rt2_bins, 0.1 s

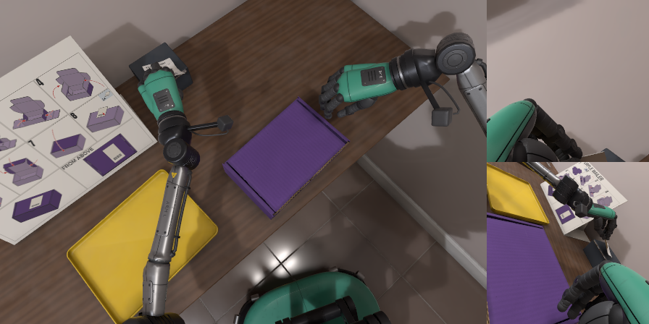R 611 -138 899, 7 17 -98, 32 93 18, 13, tips 15 33 124, 21 61 125, 4 61 126, -13 61 122, -28 63 110. L 824 188 898, 78 -3 -63, -63 -9 -77, 0, tips 15 -39 124, 22 -48 125, 4 -52 125, -12 -49 121, -27 -49 109. Base. Camera 393 124 1449, 30 -6 -95, -31 -95 -3

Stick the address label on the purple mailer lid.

0 128 128 128 128 128 128 220 128 128 128 128 128 128 128 128 128 128 128 128 128 128 128 128 128 130 128 128 128 255 128 128 128 128 128 128 129 129 127 128 128 128 128 128 128 128 128 128
